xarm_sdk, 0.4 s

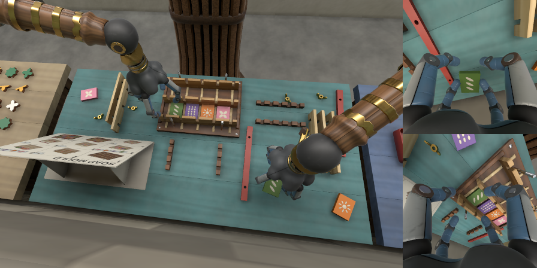R 455 -122 945, 6 10 -99, -4 99 10, 96, tips 0 -57 179, 58 0 179, 0 58 179, -57 0 179. L 681 318 900, 1 0 -100, -44 90 0, 72, tips 0 45 178, 45 0 178, 2 -47 179, -46 3 179. Base. Camera 804 115 1604, -32 -9 -94, -11 99 -6
right.set_servo_cartesian([455.2, -121.8, 945.1, 174.5, 3.9, -177.9])
right.set_gripper_position(416)
right.move_thumb(0.0, -57.3, 178.7)
right.move_index(57.5, -0.1, 178.9)
right.move_middle(-0.2, 57.8, 179.1)
right.move_ring(-57.2, 0.0, 178.7)
left.set_servo_cartesian([681.1, 318.1, 899.6, -179.7, 0.4, -153.7])
left.set_gripper_position(312)
left.move_thumb(0.0, 44.6, 177.8)
left.move_index(44.7, 0.0, 177.8)
left.move_middle(2.3, -46.7, 178.7)
left.move_ring(-46.0, 2.8, 178.5)
base.move(0.0, 0.0, 0.0)

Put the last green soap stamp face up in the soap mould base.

right.set_servo_cartesian([436.7, -143.7, 944.9, 172.7, 0.3, -208.2])
right.set_gripper_position(417)
right.move_thumb(0.0, -56.8, 178.7)
right.move_index(57.3, 0.0, 178.8)
right.move_middle(-0.4, 57.7, 179.1)
right.move_ring(-57.7, 0.0, 178.7)
left.set_servo_cartesian([597.6, 269.9, 940.0, -179.9, 0.2, -149.2])
left.set_gripper_position(248)
left.move_index(44.8, 0.0, 177.8)
left.move_middle(-0.3, -42.1, 177.5)
left.move_ring(-41.5, 0.3, 177.5)
base.move(0.0, -0.1, 0.0)
